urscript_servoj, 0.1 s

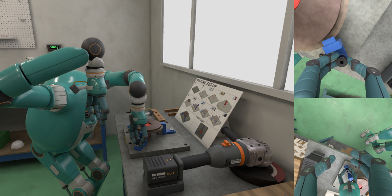R joints 131 105 -70 112 -64 110 76, 406 -368 220, 0 0 -100, -82 57 0, 37, tips 0 -28 145, 12 27 146, -12 27 146. L joints 136 3 -84 45 -74 88 34, 497 -209 60, 0 -1 -100, 81 -59 1, 17, tips 0 16 145, 12 -17 146, -12 -18 146. Torso joints 339. Base. Camera 730 -902 455, -26 93 -26, 96 27 -1
servoj([2.2928, 1.8318, -1.2281, 1.9514, -1.1164, 1.9173, 1.3329]) # right
rq_move(179) # right
set_thumb([0.000, -0.028, 0.145]) # right
set_index([0.012, 0.027, 0.146]) # right
set_middle([-0.012, 0.027, 0.146]) # right
servoj([2.3741, 0.0565, -1.4742, 0.7919, -1.2920, 1.5293, 0.5983]) # left
rq_move(222) # left
set_thumb([0.000, 0.016, 0.145]) # left
set_index([0.012, -0.017, 0.146]) # left
set_middle([-0.012, -0.018, 0.146]) # left
set_torso([0.339])
set_base([0.000, 0.000, 0.0000])

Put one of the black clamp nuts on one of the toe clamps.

servoj([2.2932, 1.8307, -1.2278, 1.9520, -1.1161, 1.9176, 1.3348]) # right
rq_move(180) # right
set_thumb([0.000, -0.027, 0.145]) # right
set_middle([-0.012, 0.026, 0.146]) # right
servoj([2.3744, 0.0645, -1.4748, 0.8032, -1.2916, 1.5334, 0.6054]) # left
rq_move(247) # left
set_thumb([0.000, 0.017, 0.145]) # left
set_index([0.012, -0.018, 0.146]) # left
set_middle([-0.012, -0.019, 0.146]) # left
set_base([0.000, 0.000, 0.0004])
